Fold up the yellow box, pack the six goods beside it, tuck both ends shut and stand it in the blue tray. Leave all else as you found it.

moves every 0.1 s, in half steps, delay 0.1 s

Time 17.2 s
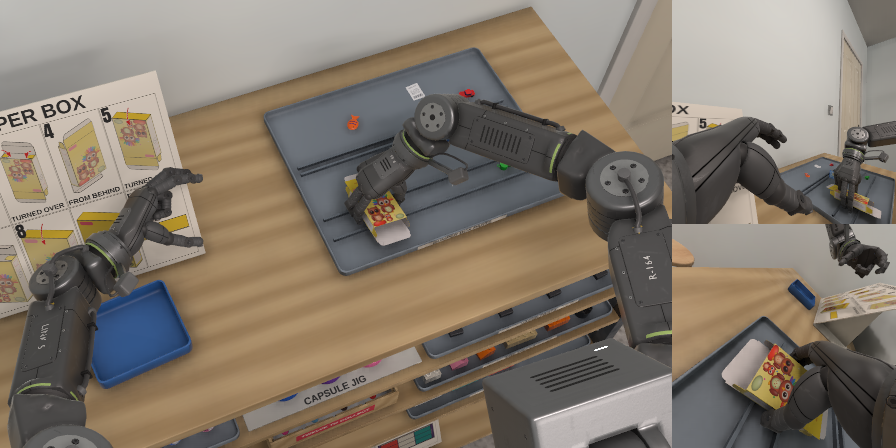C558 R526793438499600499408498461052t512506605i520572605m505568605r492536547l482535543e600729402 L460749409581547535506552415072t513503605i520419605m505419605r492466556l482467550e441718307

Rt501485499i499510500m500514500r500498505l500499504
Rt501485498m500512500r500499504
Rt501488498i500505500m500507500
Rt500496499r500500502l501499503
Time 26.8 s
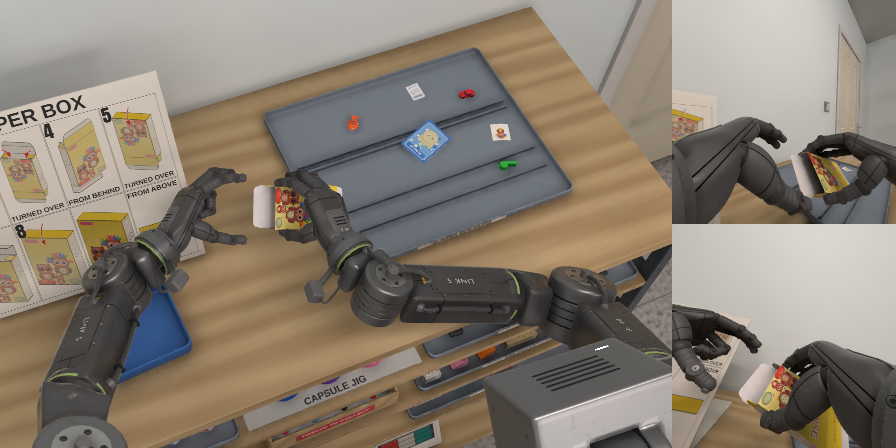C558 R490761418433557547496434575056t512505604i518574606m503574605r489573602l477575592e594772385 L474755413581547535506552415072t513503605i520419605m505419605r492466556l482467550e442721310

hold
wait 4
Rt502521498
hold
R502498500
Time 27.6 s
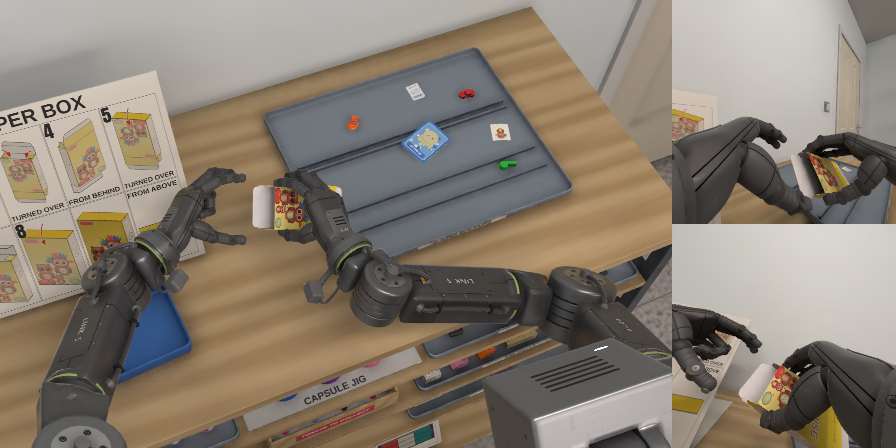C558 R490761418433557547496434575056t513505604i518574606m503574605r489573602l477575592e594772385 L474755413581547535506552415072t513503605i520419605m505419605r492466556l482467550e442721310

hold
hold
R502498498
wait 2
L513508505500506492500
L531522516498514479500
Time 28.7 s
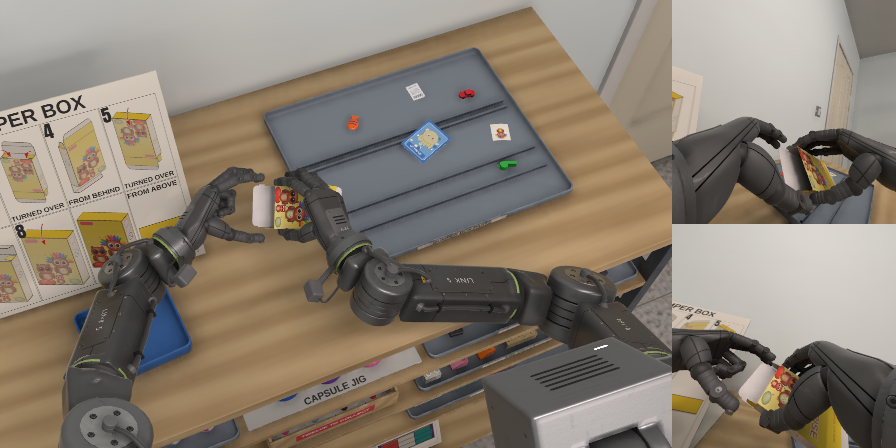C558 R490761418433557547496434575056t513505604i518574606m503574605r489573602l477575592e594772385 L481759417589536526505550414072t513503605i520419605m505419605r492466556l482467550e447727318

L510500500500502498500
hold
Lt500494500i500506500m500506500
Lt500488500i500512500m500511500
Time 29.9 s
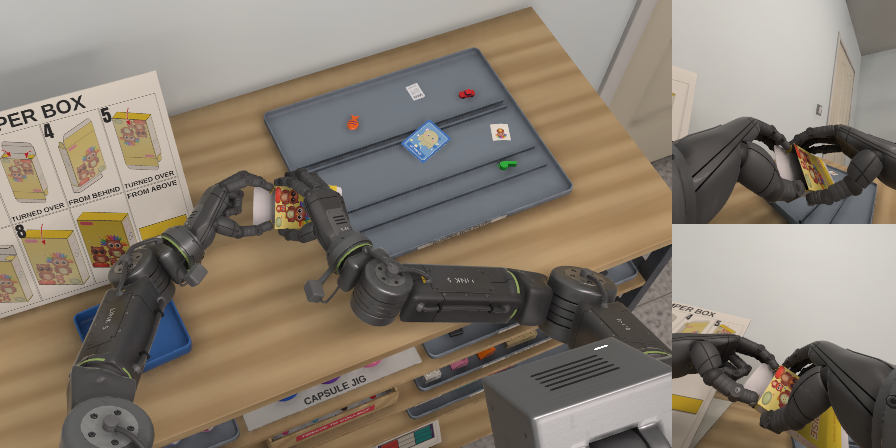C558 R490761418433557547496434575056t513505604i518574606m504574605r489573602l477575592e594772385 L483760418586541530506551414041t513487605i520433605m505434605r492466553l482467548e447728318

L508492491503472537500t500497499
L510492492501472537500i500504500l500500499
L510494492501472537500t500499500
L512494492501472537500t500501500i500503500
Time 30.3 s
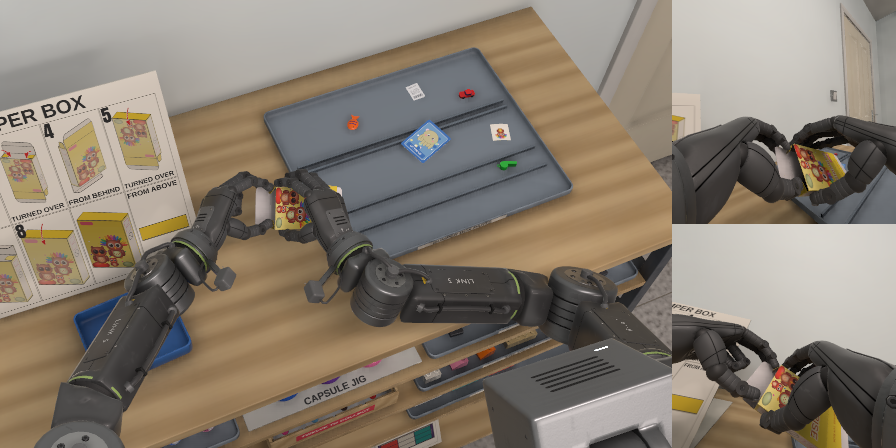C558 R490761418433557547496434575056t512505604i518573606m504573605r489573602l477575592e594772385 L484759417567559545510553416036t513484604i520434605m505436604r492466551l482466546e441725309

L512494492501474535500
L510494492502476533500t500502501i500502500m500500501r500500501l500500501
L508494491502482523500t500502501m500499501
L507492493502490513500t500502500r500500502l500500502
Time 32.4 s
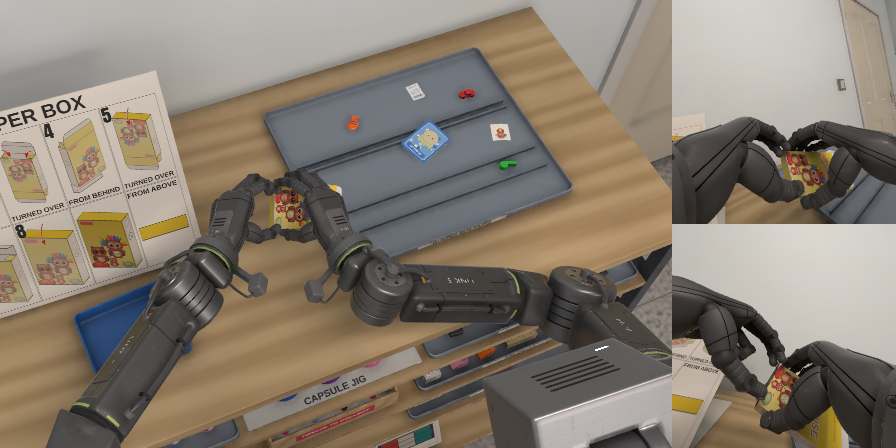C558 R490761418433557547496434575056t512505604i518573606m504573605r489573602l477575592e594772385 L487756414556565551511555417039t513487605i520435606m505435605r492466556l482467550e439729303

hold
hold
hold
L495494495500500502500
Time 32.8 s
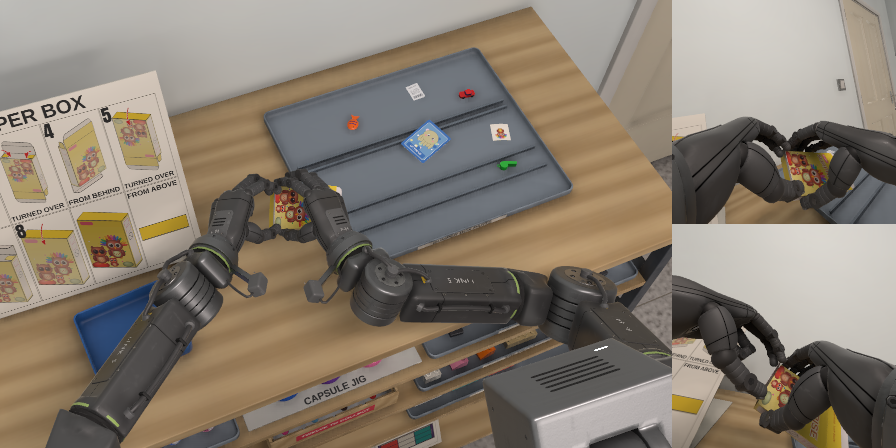C558 R490761418433557547496434575056t513505604i518574606m503573605r490573602l477575592e594772385 L487755414556565551511555417039t513487605i520435606m505435606r492466556l482467550e439729303

L487490491500498502500t500497500i500503500m500503500
L476486489496490501500t500495500i500506500m500506500
L469486490488480498500t500495500
L471490494478468486500t500495500i500506500m500506500
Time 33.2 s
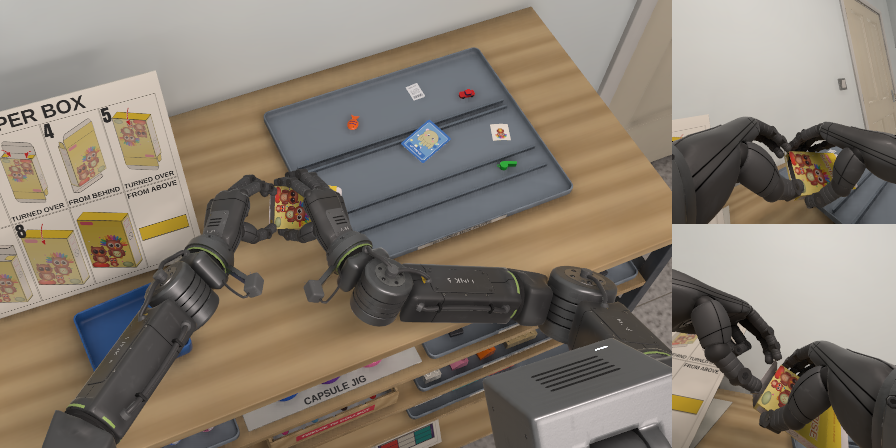C558 R490761418433557547496434575056t513505604i518574606m503574605r490573602l477575592e594772385 L485754413555566551512554417035t513485605i520438606m505438606r492466556l482467550e438728302

L480496498470458476500t500496500i500506500m500506500
L487502502466450467500t500496500i500506500m500506500
L489504502464448464500t500495500i500506500m500506500
L491504502464448464500t500495500i500506500m500506500
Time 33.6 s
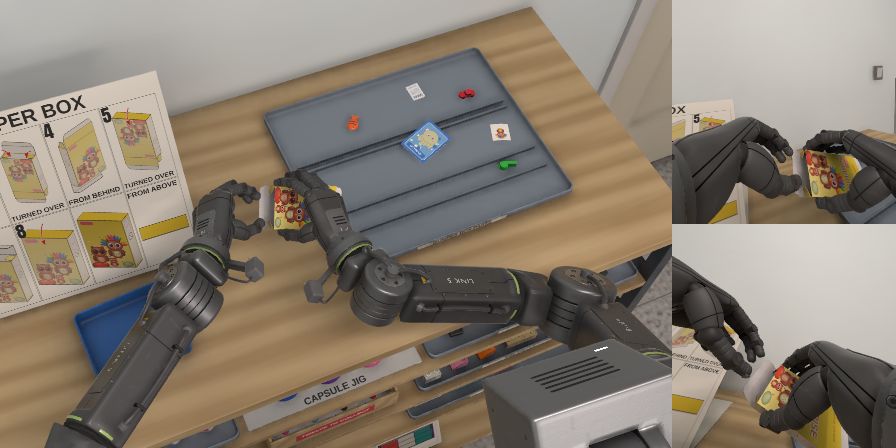C558 R490761418433557547496434575056t513505604i518574606m503574605r490573602l477575592e594772385 L480754412552568552536538415022t513479605i520445606m505445606r492466556l482467550e438732300

L491504504464448464500t500495500i500506500m500506500e513498529
L491504504464448466500t500495500
L491502504464448466500t500495500
L489502502462448466500t500498499i500502499m500501499
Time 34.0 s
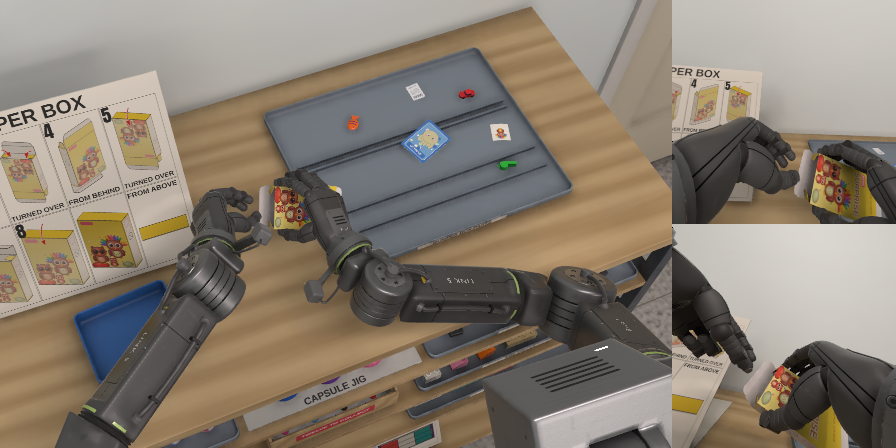C558 R490761418433557547496434575056t513505605i518574606m503574605r490573602l477575592e594772385 L478755413550568554567509426009t513474605i520452606m505452606r492466556l482467550e439734304

L489502502462450464500t500494498i499503498m500503498r500500499l500500499
Rt500521498r500497500 L491504502462450464500t500498500i500499500m500500499r500501500l501500500
L493506505466452467500i500499501m500499501r500501500
L498510510474464477500m500498501
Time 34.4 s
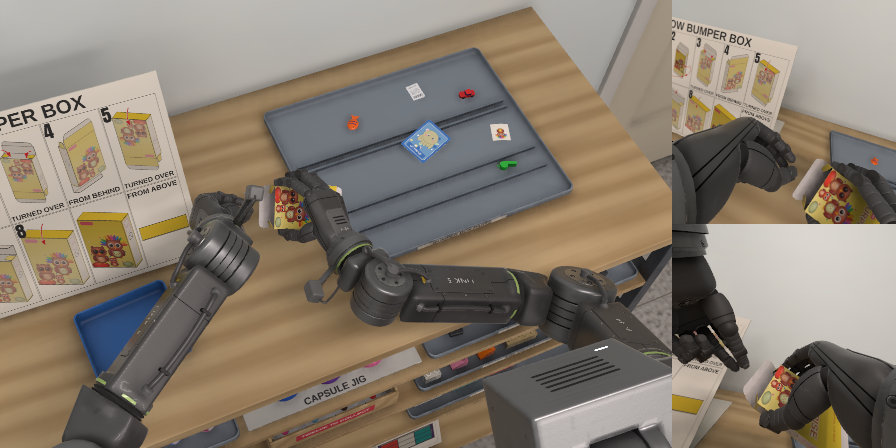C558 R490761418433557547496434575056t513505604i518574606m503574605r490573602l477575592e594772385 L476755414549569554584478451002t513469604i519454604m505454604r492466555l482467550e443732311

L504516511484480487500
L504512509r500499500
hold
hold
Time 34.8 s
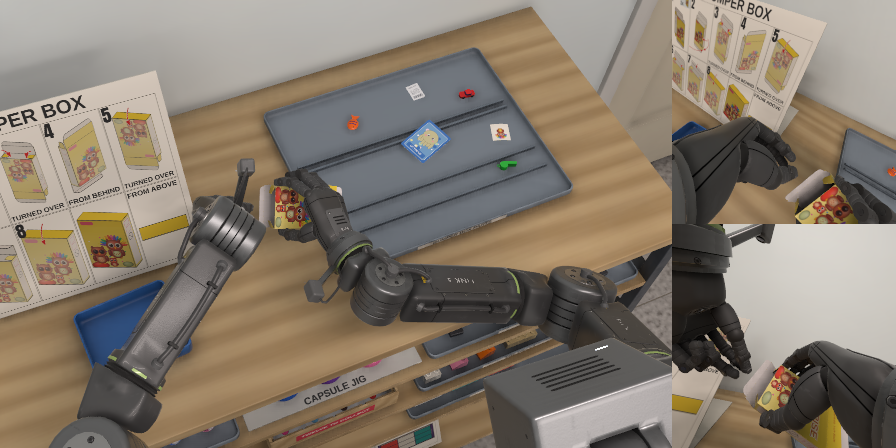C558 R490761418433557547496434575056t513505604i518574606m503574605r490573602l477575592e594772385 L476758416548570553588464469004t513469605i520453606m505452605r492467556l483467550e446732316

hold
hold
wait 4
L513500498502498500500e503496505
L522502500502498498500
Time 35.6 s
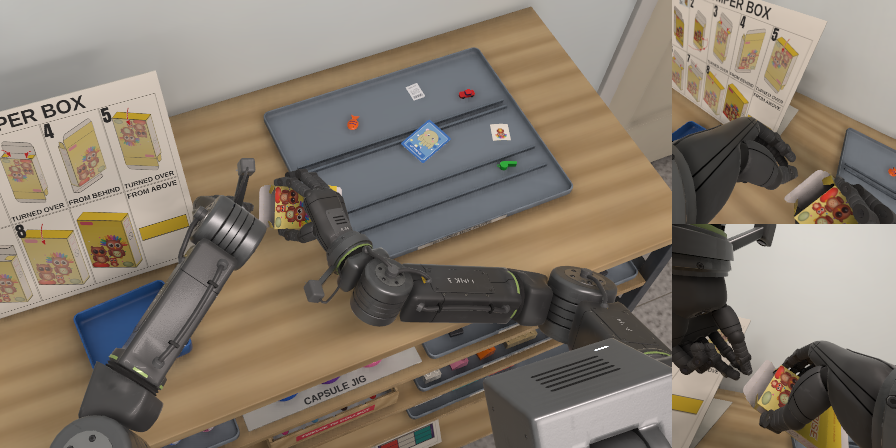C558 R490761418433557547496434575056t513505604i518574606m503574605r490573602l477575592e594772385 L475758416548570553588464469004t513469605i520453606m505452605r492466556l483467550e446732316

L529498498502504492500
L529496496501510486500
Rt499521498m501495499r500497500 L534492492501510486500
L538494493
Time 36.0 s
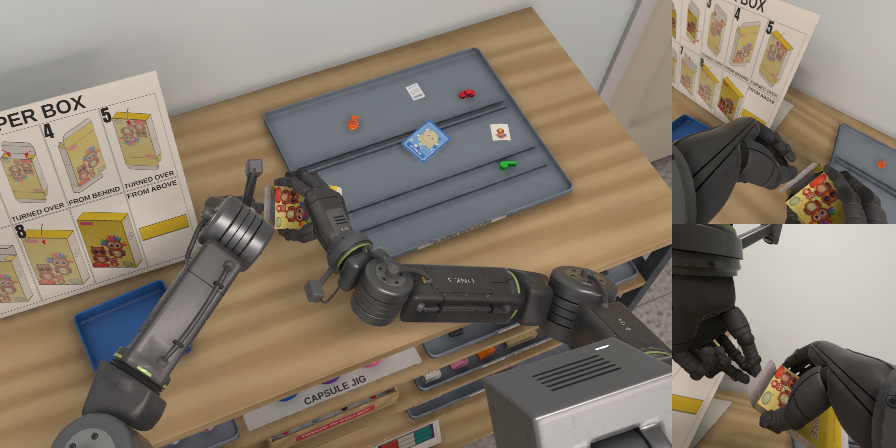C558 R490761418433557547496434575056t513505604i518574606m503574605r490573602l477575592e594772385 L480758416553567553585460466004t513469605i520453606m505452605r492466556l483467550e447732317

L535498497501504494500
L529502500499506494500
L517498497499512485500
L504492493498518479500
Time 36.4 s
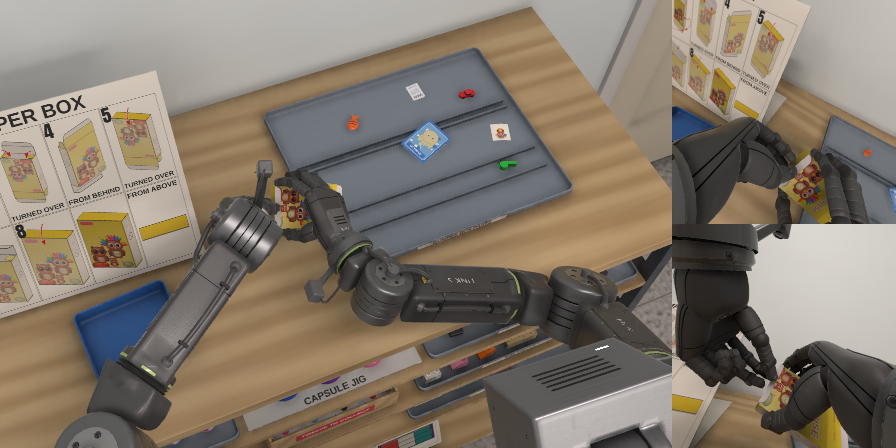C558 R491761418433557547496434575056t511505604i518574606m503574605r489573602l477575592e594772385 L486758416557564551582456463003t513468604i520453606m505452605r492466556l483467550e447733317

L490488488499522473500
L484486489500524469500
Rt502521498r500497500 L485490493501520474500
L490498500502516480500
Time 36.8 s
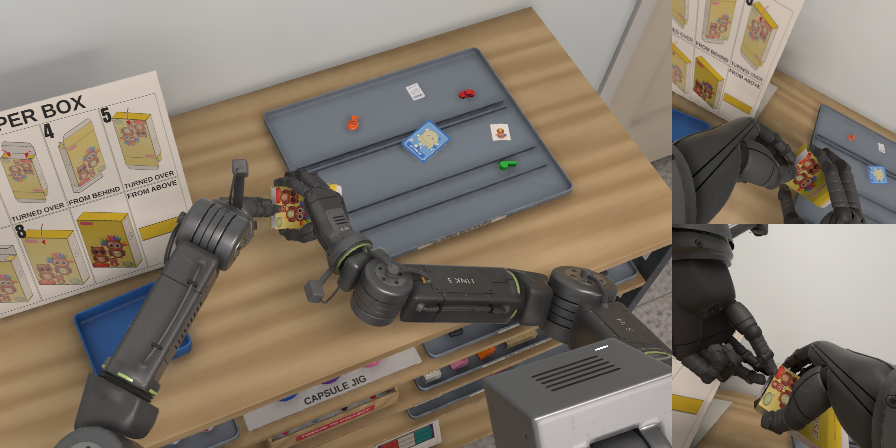C558 R490761418433557547496434575056t511505604i518574606m504574605r489573602l477575592e594772385 L485755414574553541567442453004t513469604i520453606m505452605r492466556l483467550e445736314

L495506505502506492500
L499510506500498502500
L499510506499488516500
L499506504499480526500e504478511
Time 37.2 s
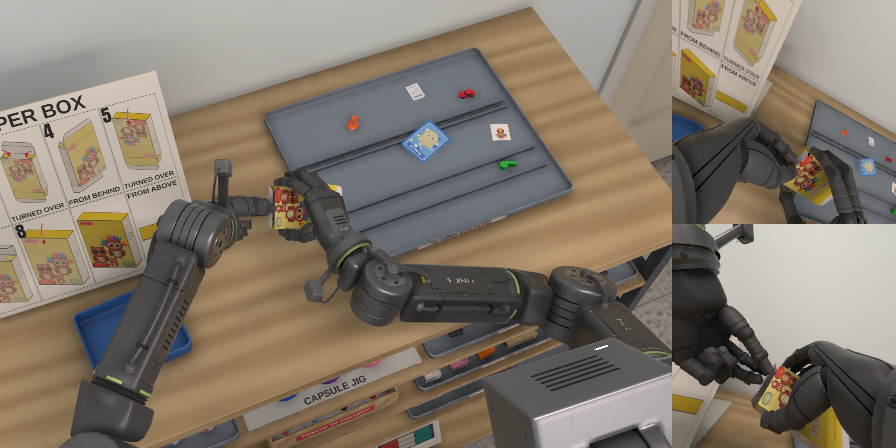C558 R490761418433557547496434575056t512505604i518574606m504574605r489573602l477575592e594772385 L484757415576551540564441452003t513469604i520453606m505453605r492466556l483467550e445737314

L502504502502478529500
L505502503503480525500
L505504503501488515500
L505504503499496504500t500498499
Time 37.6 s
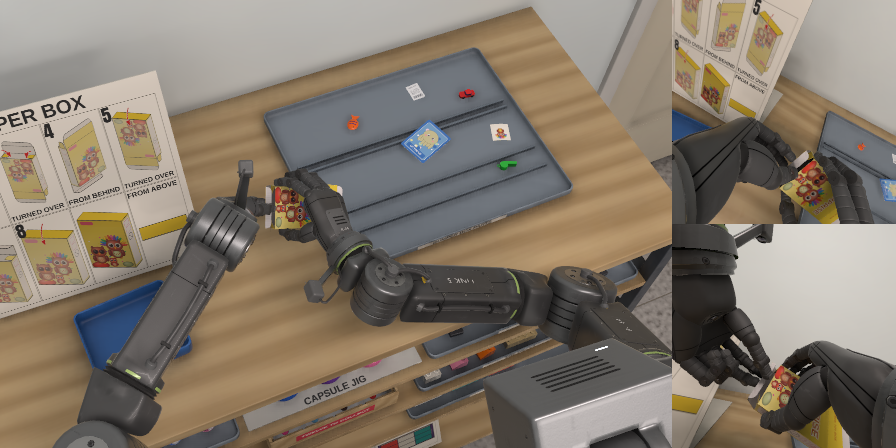C558 R490761418433557547496434575056t512505604i518574606m504574605r489573602l477575592e594772385 L483758416563561548578452460005t513470605i520453606m505452605r492466556l483467550e446734315

Rt503521498 L505506503498508491500
L507506504498516479500
L507504504499520475500t499499500
L508502502501520476500i500500499
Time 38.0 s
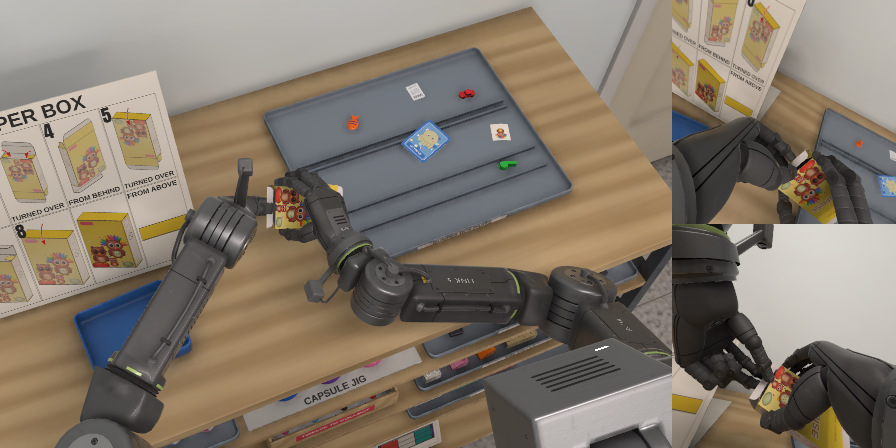C558 R491761418433557548496434575056t512505604i518574606m503574605r489573602l477575592e594772385 L484759417568558545573447457004t513469604i520453606m505452605r492466556l483467550e447734316

L508500500501514484500
hold
L507496495t500498500m500501500
hold
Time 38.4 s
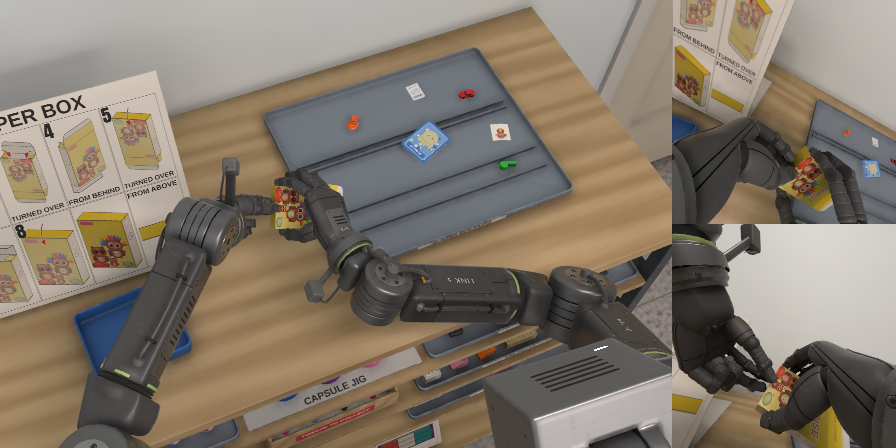C558 R491761418433557548496434575056t512505604i518574606m503574605r489573602l477575592e594772385 L485759417576551540565441452005t512469605i520453605m505452605r492466556l483467550e447737316

L507492493501496504500
L506490491501494506500
L498490491500500500500m500501500
L485492493500508488500t500503500i500497501m500499500
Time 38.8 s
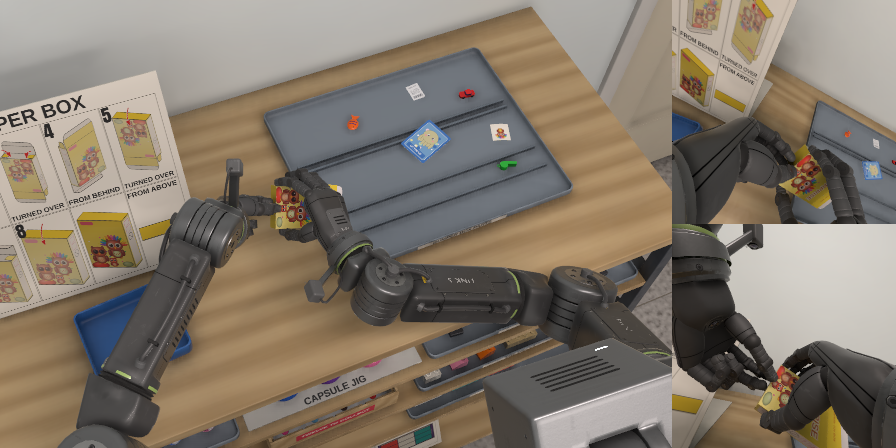C558 R491761418433557547496434575056t513505604i518574606m503574605r489573602l477575592e594772385 L485758416574553541567443453003t512468605i520453605m505452605r492466556l483467550e446736315

L476500499498518477500t500509500i500491501m500492500
L473504503499522473500t500515500i500486500m500486500
L478508506499522473500t500513500i500488500m500487500
L485506505501520476500
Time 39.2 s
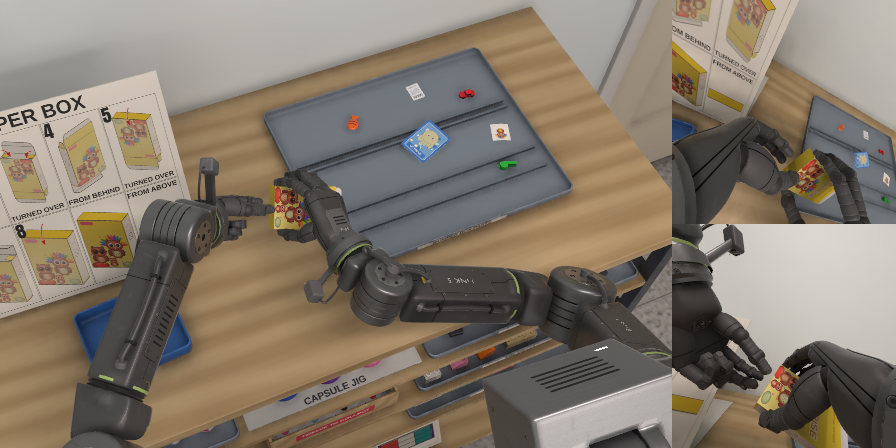C558 R490761418433557547496434575056t514505605i518574606m504573605r489572602l477575592e594772385 L482758416584543533555435447023t512478605i520443605m505443605r492466556l483467550e446738314

L493504503501512484500
L498500500502506492500
hold
Rt500521498m500495500
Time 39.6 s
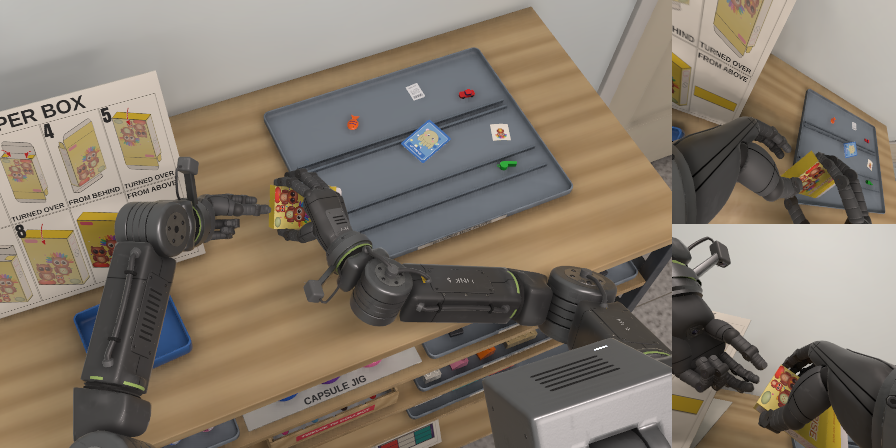C558 R490761418433557547496434575056t514505605i518574606m504573605r489572602l477575592e594772385 L480758416590535527544431443033t512483605i520438606m505437605r492466556l483467550e448741316

L500498498500500500500
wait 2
L502498498
B502493498
B506482494
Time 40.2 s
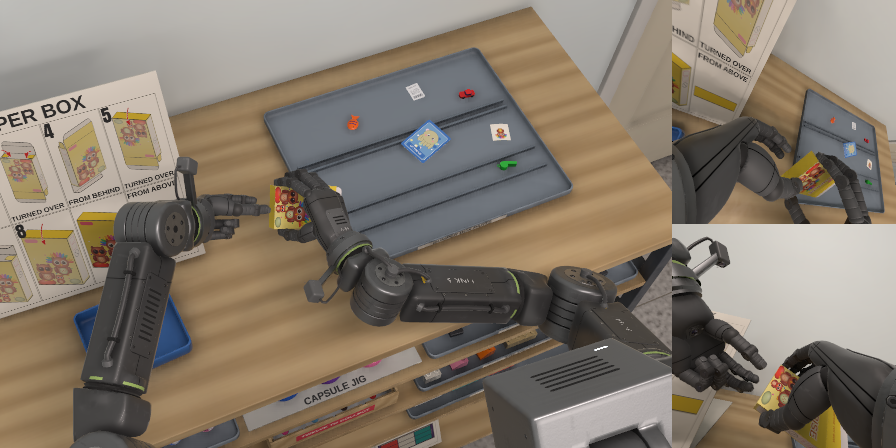C558 R490761418433557547496434575056t513505605i518574606m503573605r489573602l477575592e594772385 L480758416590535527544431443033t512483605i520438606m505437605r492466556l483467550e448741316

B511468490
B514456486
Rt499521498 B517447483
B519441481
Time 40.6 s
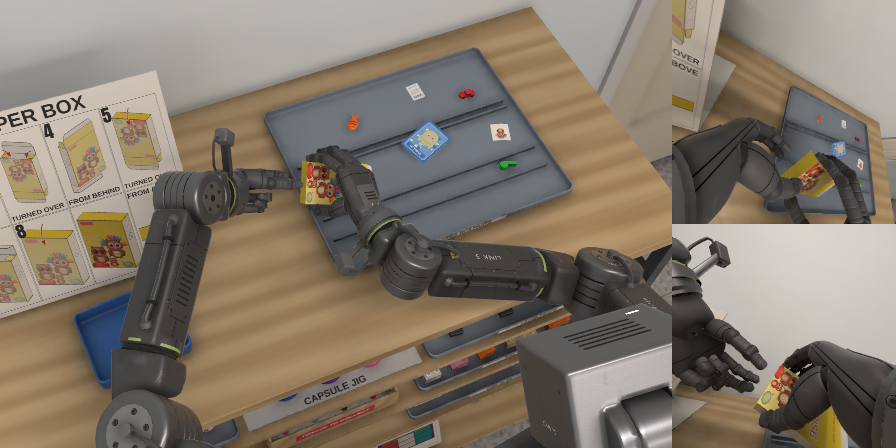C558 R508761435435557550499434575056t513505604i518574606m503573605r489573602l477575592e610772398 L498758433591535523542431442033t512483605i520438606m505437605r492466556l483467550e462741334

B520438481
B519439481
B518443482
B516449484
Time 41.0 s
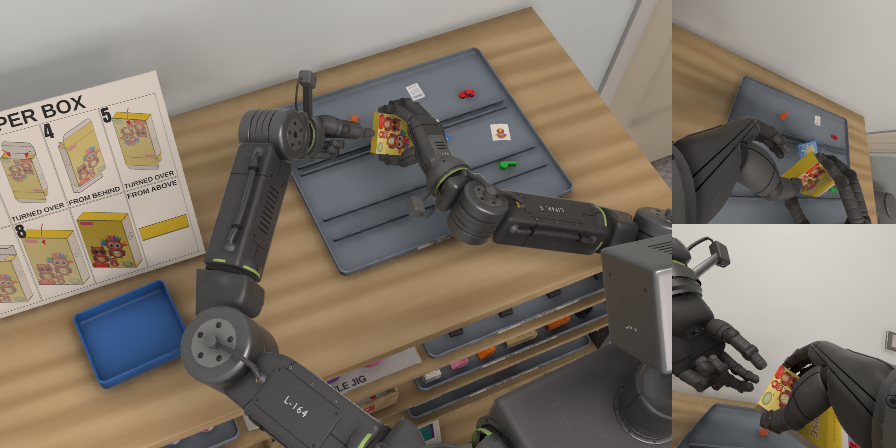C558 R531761454438557553503434575056t512505604i518574606m503574605r489573602l477575592e628772411 L521758453592535519539431440033t512483605i520438606m505437605r492466556l483467550e477741353

B513458487
B509470490
B505484494
hold
